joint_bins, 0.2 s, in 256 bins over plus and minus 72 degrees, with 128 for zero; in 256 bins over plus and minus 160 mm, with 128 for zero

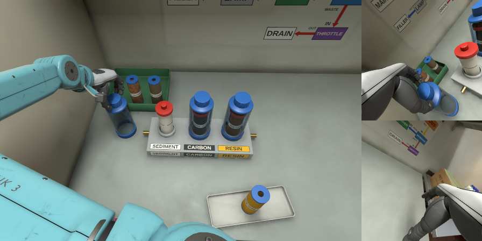R joints 96 37 -89 124 54 -89 87, 460 -105 258, 0 0 -100, 100 0 0, 96, tips 15 -12 123, 21 106 124, 4 106 125. L joints 59 109 -84 89 115 -26 -17, 323 670 176, 1 0 -100, -97 -26 -1, 50, tips 15 -15 124, 21 -80 125, 4 -80 125. Torso joints 348. Base. Camera 71 256 671, 48 32 -82, 53 -85 -2

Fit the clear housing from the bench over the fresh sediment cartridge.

128 128 128 128 128 128 128 255 128 128 128 128 128 128 128 128 128 128 128 127 128 128 128 128 98 127 129 129 128 131 129 128 133 129 128 128 128 128
